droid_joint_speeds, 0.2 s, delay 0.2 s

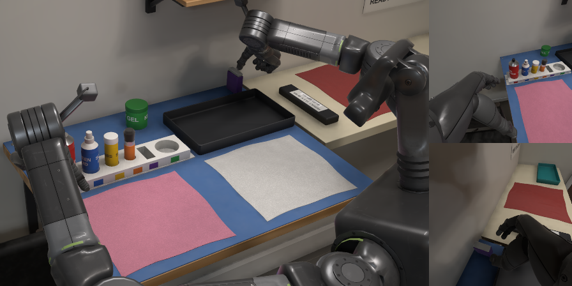R joints 117 37 -98 57 55 -90 138, 739 -436 100, 57 -7 -82, -28 -95 -11, 41, tips 15 18 124, 24 75 125, 6 75 125, -10 40 66, -22 39 59. L joints 117 61 -75 84 103 -72 28, 602 294 191, -6 -45 -89, -99 12 0, 96, tips 15 12 123, 21 -106 124, 4 -106 125, -13 -107 122, -28 -104 102. Torso joints 125. Base. Camera -199 911 880, 52 -67 -53, -77 -64 5

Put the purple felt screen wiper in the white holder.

[-0.11, -0.09, 0.01, -0.20, -0.02, 0.16, -0.06, 0.67, 0.000, 0.025, 0.000, 0.000, -0.019, 0.000, 0.000, -0.022, 0.000, 0.000, 0.000, 0.000, 0.000, 0.000, 0.000, 0.00, 0.00, 0.00, 0.00, 0.00, 0.00, 0.00, 0.00, 0.000, 0.000, 0.000, 0.000, 0.000, 0.000, 0.000, 0.000, 0.000, 0.000, 0.000, 0.000, 0.000, 0.000, 0.000, 0.000, 0.000, 0.000, 0.00]
